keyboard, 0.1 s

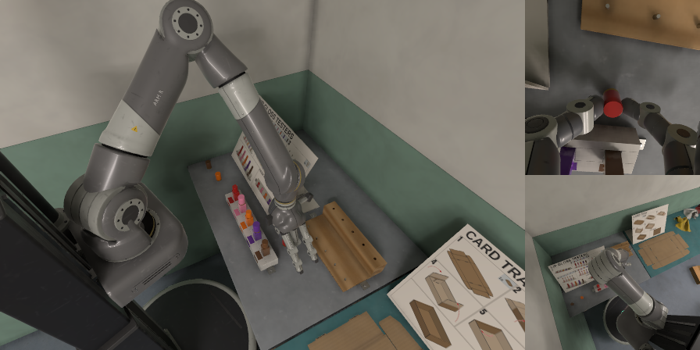R 50 789 479, 3 100 -5, 52 -6 -85, 16, tips 0 -21 175, 30 109 169, 0 19 177, -30 114 165. Base. Camera 831, -2 72 70, 100 3 0

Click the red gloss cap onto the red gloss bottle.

> a6 r9 w6 q2 x15 index 0 -1 0 ring 0 -2 1
